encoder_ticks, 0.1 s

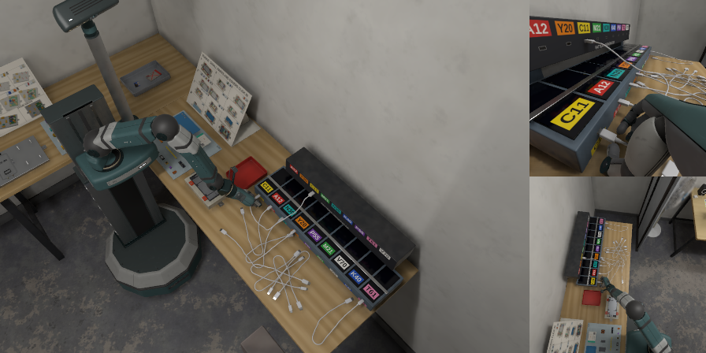R joints -42 60 103 -30 53, 496 445 22, -7 58 -81, 100 5 -5, 9, tips 18 29 106, 18 64 108, 6 43 74. Torso joints 711. Base. Camera 1367 -139 1703, -46 34 -82, 63 78 -3
1567,2726,3215,1711,2648,9,18,29,106,18,64,108,6,43,74,711,0,0,2048

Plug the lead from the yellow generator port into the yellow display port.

1567,2727,3214,1712,2647,8,18,32,106,18,62,108,6,43,74,711,0,0,2048
